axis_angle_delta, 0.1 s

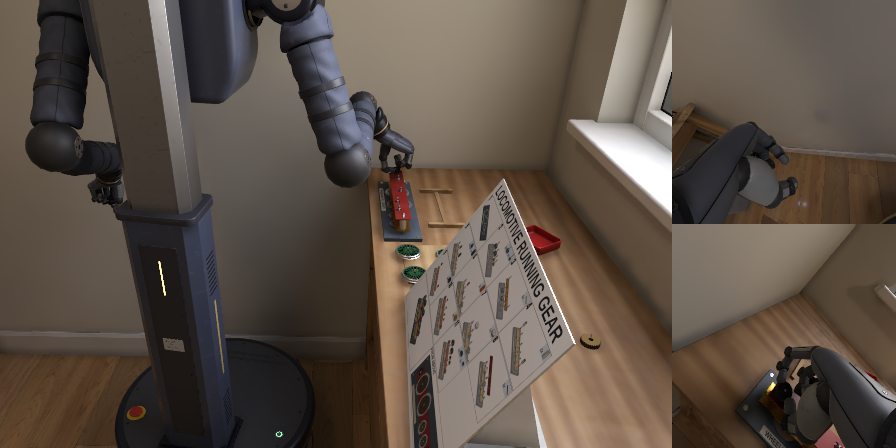R 370 -422 809, 0 0 -100, 38 -92 0, 3, tips 6 34 106, 29 60 107, 6 45 70, -10 41 62, -21 40 56. L 204 317 706, 0 0 -100, -70 -72 0, 10, tips 15 -29 124, 15 -64 126, 6 -44 74, -10 -40 66, -22 -39 59. Base. Camera -1017 -492 1418, 86 14 -49, 17 -99 1

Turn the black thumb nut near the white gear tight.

right position: 0.0 0.0 -0.1; gripper: 0.0; thumb: 0.6 0.5 -0.2; index: -0.4 -0.6 -0.2; middle: 0.0 0.0 0.0; ring: 0.0 0.0 0.0; little: 0.0 0.0 0.0
left position: 0.0 0.0 0.0; thumb: 0.0 0.0 0.0; index: 0.0 0.0 -0.1; middle: 0.0 0.0 -0.1; ring: 0.0 0.0 0.0; little: 0.0 0.0 0.0
base: 0.0 0.0 0.0
